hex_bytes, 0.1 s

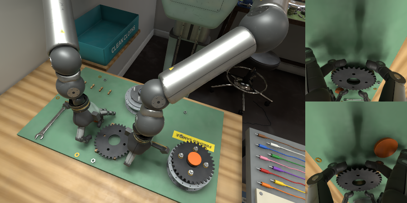R -162 601 340, 16 98 -8, 40 1 92, 40, tips 0 -30 129, 23 103 129, 0 28 131, -23 102 129. L -5 601 271, -15 98 9, -41 2 -91, 44, tips 0 32 130, 23 -102 130, 0 -30 130, -23 -103 129. Base. Camera 626, 8 76 65, 99 -10 0

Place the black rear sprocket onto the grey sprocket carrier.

800800800800800800A75800800800800800800800800800800800800800800800800800800A5D800800800800800800800800800800800800800800800
